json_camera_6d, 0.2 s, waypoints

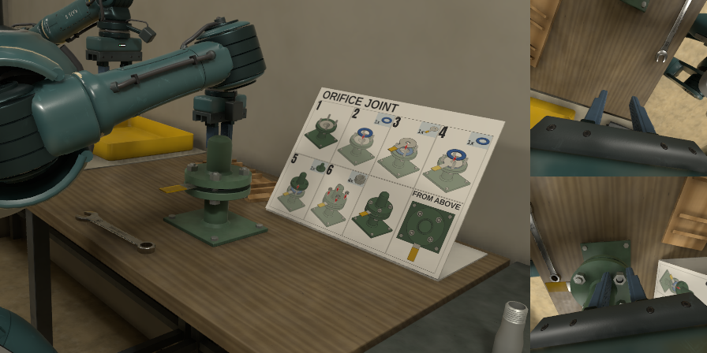R -93 -43 1130, -6 96 27, 59 -18 79, 27. L -323 -175 1202, -7 96 28, -61 18 -77, 40. Base. Camera 412, 8 -96 -28
{"right": {"position": [-0.093, -0.043, 1.130], "rotation": [-0.805, -0.205, 0.557, 0.590, -0.184, 0.786], "gripper": 0.027}, "left": {"position": [-0.323, -0.175, 1.202], "rotation": [0.789, 0.223, -0.572, -0.610, 0.177, -0.773], "gripper": 0.040}, "base": [0.000, 0.000, 0.000]}

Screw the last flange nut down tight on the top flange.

{"right": {"position": [-0.093, -0.043, 1.131], "rotation": [-0.725, -0.230, 0.649, 0.686, -0.158, 0.710], "gripper": 0.017}, "left": {"position": [-0.322, -0.175, 1.203], "rotation": [0.789, 0.224, -0.572, -0.610, 0.177, -0.773], "gripper": 0.041}, "base": [0.000, 0.000, 0.000]}
